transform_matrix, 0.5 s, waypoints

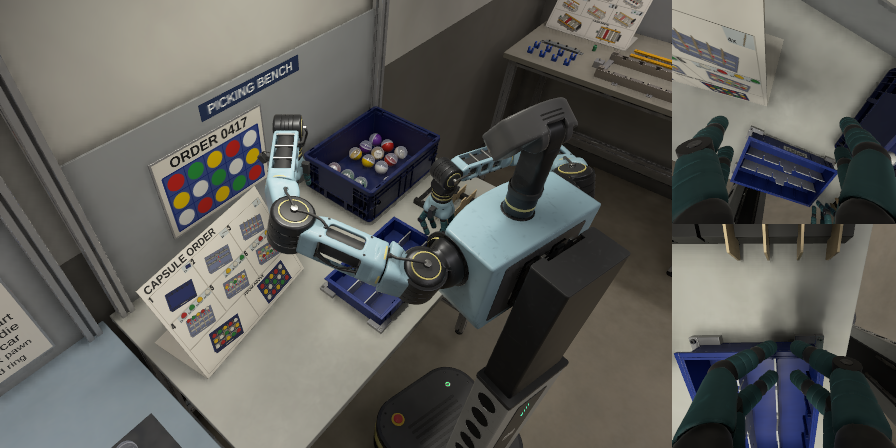R 337 -98 88, -2 1 -100, -97 -26 2, 13, tips 19 -15 131, 19 14 131, -19 14 131, -19 -14 131. L 550 256 249, 0 0 -100, 64 -77 0, 112, tips 18 66 131, 19 -66 131, -19 -66 131, -19 66 131. Base. Camera -332 703 1160, 58 -38 -72, -55 -83 0
right matrix: 0.259 -0.966 -0.018 0.337 -0.966 -0.259 0.006 -0.098 -0.011 0.016 -1.000 0.088; gripper: 0.013; thumb: 0.019 -0.015 0.131; index: 0.019 0.014 0.131; middle: -0.019 0.014 0.131; ring: -0.019 -0.014 0.131
left matrix: 0.770 0.638 -0.002 0.550 0.638 -0.770 -0.001 0.256 -0.002 0.000 -1.000 0.249; gripper: 0.112; thumb: 0.018 0.066 0.131; index: 0.019 -0.066 0.131; middle: -0.019 -0.066 0.131; ring: -0.019 0.066 0.131
base: 0.000 0.000 0.000

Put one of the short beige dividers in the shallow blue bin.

right matrix: 0.254 -0.967 -0.002 0.331 -0.967 -0.254 0.002 -0.315 -0.002 0.002 -1.000 0.090; thumb: 0.019 -0.015 0.132
left matrix: 0.770 0.638 -0.001 0.550 0.638 -0.770 0.000 0.254 -0.001 -0.001 -1.000 0.250; thumb: 0.019 0.066 0.131; middle: -0.019 -0.065 0.131
